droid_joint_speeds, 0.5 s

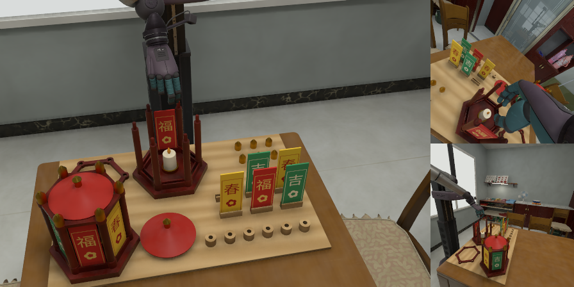R joints 72 78 54 135 23 -44 -87, 411 -33 1050, 4 3 -100, 100 9 4, 24, tips 15 27 124, 23 66 125, 6 66 125, -10 40 66, -21 39 60. Torso joints 956. Base. Camera 1427 -115 1756, -74 15 -65, 19 98 0

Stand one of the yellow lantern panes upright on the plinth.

[-0.66, 0.10, 0.11, -0.62, 0.43, -0.09, -0.05, 0.76, 0.000, 0.000, 0.000, 0.000, 0.000, 0.000, 0.000, 0.000, 0.000, 0.000, 0.000, 0.000, 0.000, 0.000, 0.000, 0.000, 0.000, 0.000, 0.000]
